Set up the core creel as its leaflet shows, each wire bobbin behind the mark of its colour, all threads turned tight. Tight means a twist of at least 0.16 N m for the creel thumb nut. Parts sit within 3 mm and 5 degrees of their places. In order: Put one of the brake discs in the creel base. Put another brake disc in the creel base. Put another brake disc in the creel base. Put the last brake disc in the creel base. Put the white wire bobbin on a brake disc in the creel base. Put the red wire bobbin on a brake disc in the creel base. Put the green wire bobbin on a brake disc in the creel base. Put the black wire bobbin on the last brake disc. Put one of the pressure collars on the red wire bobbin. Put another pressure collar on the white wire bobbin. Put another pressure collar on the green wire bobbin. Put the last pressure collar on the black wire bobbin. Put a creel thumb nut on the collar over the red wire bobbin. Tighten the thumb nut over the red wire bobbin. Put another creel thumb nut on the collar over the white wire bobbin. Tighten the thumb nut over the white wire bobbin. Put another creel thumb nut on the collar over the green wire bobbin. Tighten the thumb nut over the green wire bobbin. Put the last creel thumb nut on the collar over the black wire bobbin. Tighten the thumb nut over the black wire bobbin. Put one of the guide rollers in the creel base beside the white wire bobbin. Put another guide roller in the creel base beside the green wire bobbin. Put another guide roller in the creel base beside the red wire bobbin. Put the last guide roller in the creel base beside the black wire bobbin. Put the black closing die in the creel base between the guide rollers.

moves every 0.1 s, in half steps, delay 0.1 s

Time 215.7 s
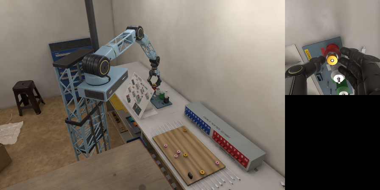C532 R531761723500600500595500532038t500469676i530528678m500530678r470528678e489609654

R501500499501398501500t500503500i500497500m500496500r500497500
R500500500500398500500t500505500i500496500m500494500r500495500
R501500501500400500500t500505500i500496500
R501498501501410501500t500505500i500496500m500494499r500495500
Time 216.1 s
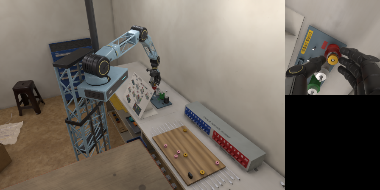C532 R531761723500600500547500588031t500472676i530526678m500526679r470525678e496609650

R501498499501428501500t500505500i500496500m500499499r500495500
R500498497500460500500t500501500i500496500r500495500
R497500500500486500500t500499500i500496500r500495500
Ri500496500r500495500
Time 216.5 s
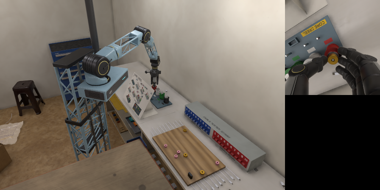C532 R531761723500600500506500600027t500475676i530521678m500525678r470520678e500610648

Ri500496500m500500501r500495500
Ri500496500r500495500
Ri500496500r500495500
Ri500496500m500500499r500495500
